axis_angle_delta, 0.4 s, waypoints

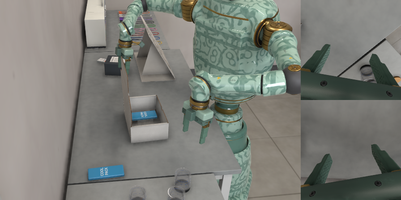R 395 -370 126, 11 -2 -99, 19 98 0, 80. L 476 242 116, 8 -1 -100, 0 100 -1, 80. Base. Camera 1199 938 856, -51 -69 -51, -80 60 1

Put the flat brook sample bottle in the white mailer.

right position: -3.3 -15.7 1.0; rotation: -0.05 -0.07 -1.00 20.4
left position: 0.0 0.1 -0.1
base: 0.0 0.0 0.0
